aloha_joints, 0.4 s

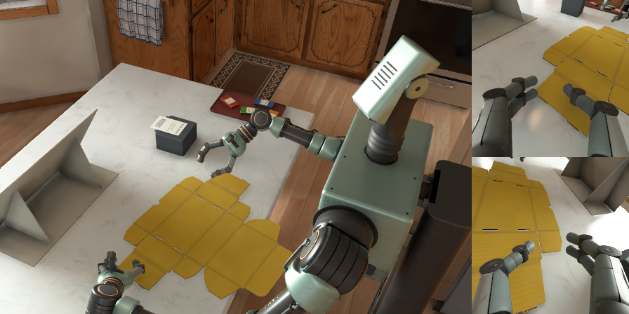R joints 6 29 95 76 -65 7, 563 -235 991, 50 68 -54, 86 -36 35, 49, tips 0 -34 146, 12 33 147, -12 33 147. L joints 21 19 75 72 -77 21, 605 199 967, 35 -76 -54, -89 -46 6, 40, tips 0 29 145, 12 -28 146, -12 -28 146. Torso joints 814. Base. Camera 58 787 2073, 27 -69 -67, -91 -41 4
[0.360, 0.329, 1.307, 1.253, -1.341, 0.359, 0.31, 0.000, 0.029, 0.145, 0.012, -0.028, 0.146, -0.012, -0.028, 0.146, 0.100, 0.507, 1.659, 1.328, -1.127, 0.126, 0.39, 0.000, -0.034, 0.146, 0.012, 0.033, 0.147, -0.012, 0.033, 0.147, 0.814, 0.000, 0.000, 0.000]

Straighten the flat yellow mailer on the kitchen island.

[0.484, 0.208, 1.051, 1.326, -1.343, 0.075, 0.32, 0.000, 0.029, 0.145, 0.012, -0.028, 0.146, -0.012, -0.028, 0.146, 0.015, 0.530, 1.583, 1.540, -0.964, 0.301, 0.39, 0.000, -0.034, 0.146, 0.012, 0.033, 0.147, -0.012, 0.033, 0.147, 0.814, 0.000, 0.000, 0.000]
